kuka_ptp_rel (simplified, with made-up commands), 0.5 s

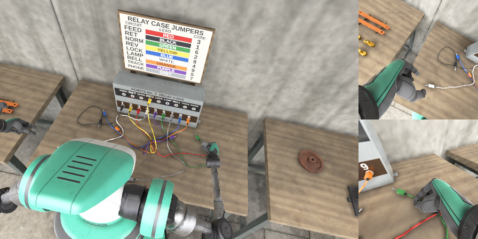R joints -5 55 -2 103 40 -36 71, 524 -373 870, 40 50 -77, 79 -62 0, 0, tips 15 42 124, 18 53 125, 6 44 65, -10 42 58, -22 41 52. L joints -21 43 61 108 79 -99 45, 310 505 1023, 12 -73 -67, -67 -56 48, 28, tips 15 -17 124, 15 -76 125, 6 -43 74, -10 -40 66, -22 -39 59. Torso joints 298. Base. Camera -194 -232 2055, 60 3 -80, 19 -98 11

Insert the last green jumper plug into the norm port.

R: PTP_REL {A1 4.56, A2 2.77, A3 0.81, A4 1.79, A5 3.88, A6 -5.65, A7 0.01}
R: GRIP(27.9)
R: SET_thumb({thumb_x 0.2, thumb_y -20.1, thumb_z 1.1})
R: SET_index({index_x -1.2, index_y 19.8, index_z 1.8})
R: SET_middle({middle_x 0.0, middle_y 0.1, middle_z 4.6})
R: SET_ring({ring_x 0.2, ring_y -1.3, ring_z 5.3})
R: SET_little({little_x -0.9, little_y -1.0, little_z 4.2})
L: PTP_REL {A1 -0.02, A2 -0.03, A3 0.03, A4 0.07, A5 0.00, A6 -0.01, A7 0.02}
